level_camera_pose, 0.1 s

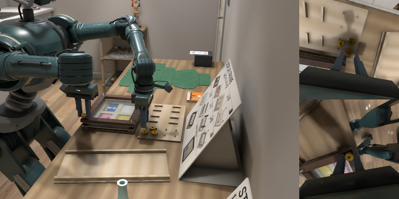R -250 522 1057, 0 100 0, -96 0 29, 24. L -18 527 1001, 0 100 0, -18 0 -98, 32. Base. Camera 588, 0 40 92, 100 0 0
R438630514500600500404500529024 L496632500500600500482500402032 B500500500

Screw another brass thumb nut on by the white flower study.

R438631514500600500404500529012 L496635500
